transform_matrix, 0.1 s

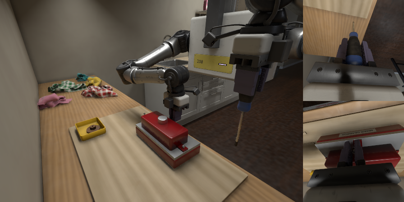R 355 35 108, -1 0 -100, 1 100 0, 9. L 407 303 318, 0 0 -100, -100 3 0, 29. Base. Camera 761 436 427, -53 -75 -40, -80 59 -3
right matrix: -1.000 0.009 -0.006 0.355 0.009 1.000 -0.004 0.035 0.006 -0.004 -1.000 0.108; gripper: 0.009
left matrix: -0.030 -1.000 0.000 0.407 -1.000 0.030 0.000 0.303 0.000 0.000 -1.000 0.318; gripper: 0.029
base: 0.000 0.000 0.000

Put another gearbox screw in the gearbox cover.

right matrix: -1.000 0.028 -0.005 0.360 0.028 1.000 -0.002 0.043 0.005 -0.002 -1.000 0.103; gripper: 0.000
left matrix: -0.030 -1.000 0.000 0.407 -1.000 0.030 -0.001 0.303 0.001 0.000 -1.000 0.318; gripper: 0.000
